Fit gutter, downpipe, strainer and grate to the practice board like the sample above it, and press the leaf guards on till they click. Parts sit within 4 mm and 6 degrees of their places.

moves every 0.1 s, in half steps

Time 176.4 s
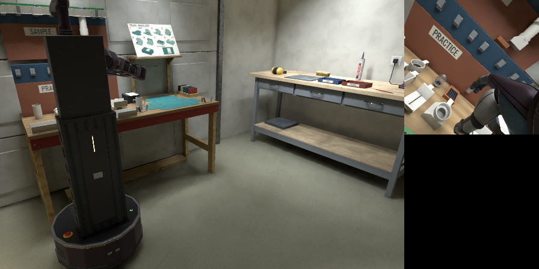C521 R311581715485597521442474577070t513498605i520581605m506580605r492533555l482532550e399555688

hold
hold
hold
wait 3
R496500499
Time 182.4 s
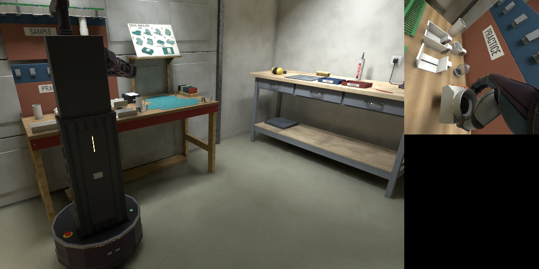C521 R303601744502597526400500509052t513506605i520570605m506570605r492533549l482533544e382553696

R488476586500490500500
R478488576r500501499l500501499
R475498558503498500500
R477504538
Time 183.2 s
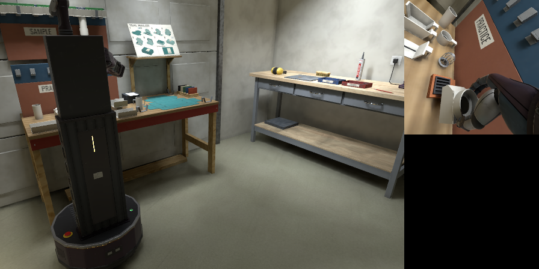C521 R297600762501597526400500505052t513506605i520570605m506570605r491535547l482535543e360551700

hold
hold
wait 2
R503496497
hold
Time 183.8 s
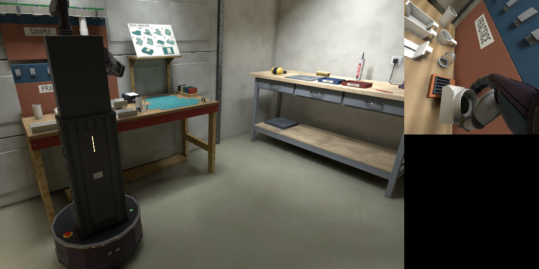C521 R297600762501597526400500505052t513506605i520570605m506570605r491535547l482535543e360551700

hold
hold
R496502499
R493508502499500499500
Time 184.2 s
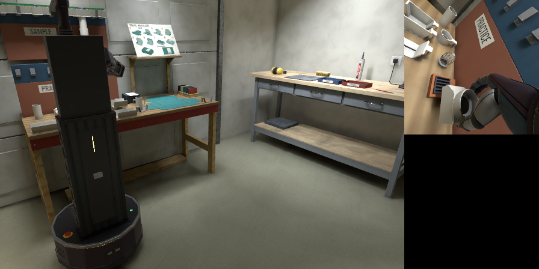C521 R296601762501597526400500505052t513506605i520570605m506570605r491535547l482535543e360551699

R495508503
R497506500
R500506497
R500508497
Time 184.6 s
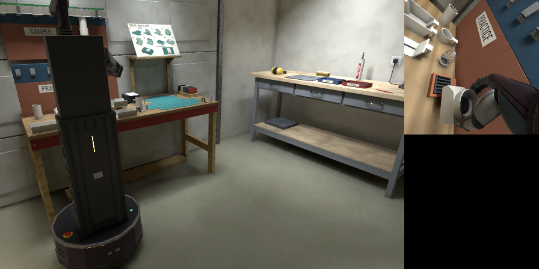C521 R296603762502597525400501505052t512506605i520570605m506570605r491535547l482535543e357551699

R500504497
hold
hold
R500510497497502500500
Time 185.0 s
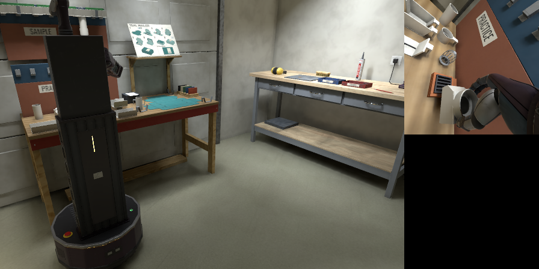C521 R296604762502597525400500505051t512506605i520570605m506570605r491535547l482535543e356552699

R499522499494502498500t503519498r500501500
R497526500496502499500
R499522499
R500518497
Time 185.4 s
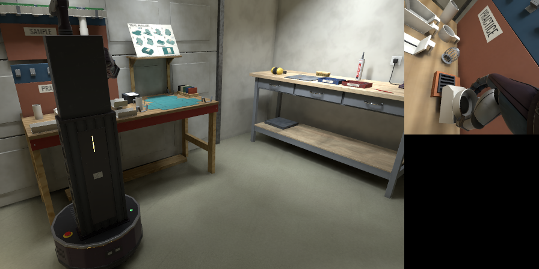C521 R296609763502597522400501506052t514506605i520570605m506570605r491536547l482535543e351552698

R501510496503500500500
R501504496
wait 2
Rt501514499i499493500m500494500
R500500497t500505500i500498500m500498500
Rt500499500i500501500m500501500
Rt500497500i500503500m500503500
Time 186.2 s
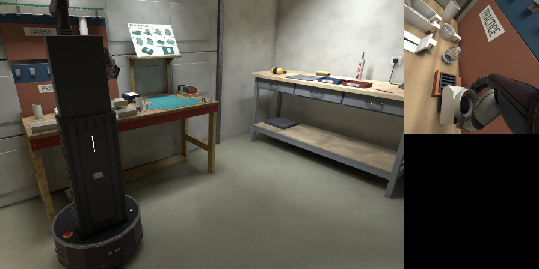C521 R296610763502597523400501506054t512504605i520571605m506571605r491536547l482535543e351553698

Rt500495500i500505500m500505500
Rt501490500i500511500m500511500r500500501l500500502
Rt500493500i500509500m500509500r500498505l500499502
Rt500497500i500505500m500505500r500499504l501498505
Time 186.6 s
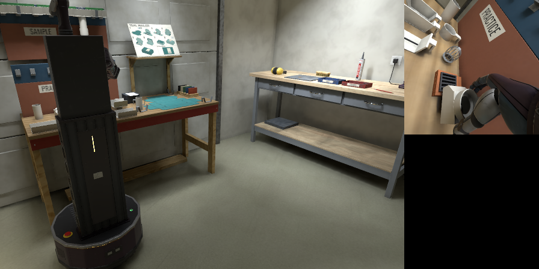C521 R296610762502597523400501506073t513496605i520582605m506581605r491534550l482534544e351553698

R500494497l500499503
R503472497r500500502
R510450498499502501500l500500501
R542450495498508506500r500500502e580484510
